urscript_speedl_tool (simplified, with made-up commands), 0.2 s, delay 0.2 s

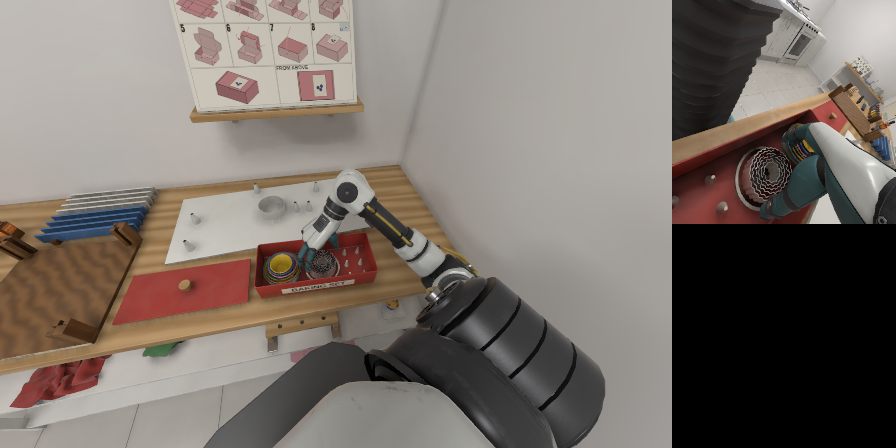R -32 538 354, 0 100 0, -78 0 -63, 91, tips 15 -6 125, 24 100 126, 6 100 125, -10 40 63, -22 40 58. Base. Camera 608, 1 75 66, 100 -2 0

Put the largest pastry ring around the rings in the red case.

speedl(in_tool([0.002, 0.004, -0.055, 0.00, 0.00, 0.00]), a=5)
rq_move(12)
set_thumb([0.000, 0.000, 0.000])
set_index([0.000, 0.000, 0.000])
set_middle([0.000, 0.000, 0.000])
set_ring([0.000, -0.001, 0.005])
set_little([0.000, 0.000, 0.000])
set_base([0.000, 0.000, 0.00])
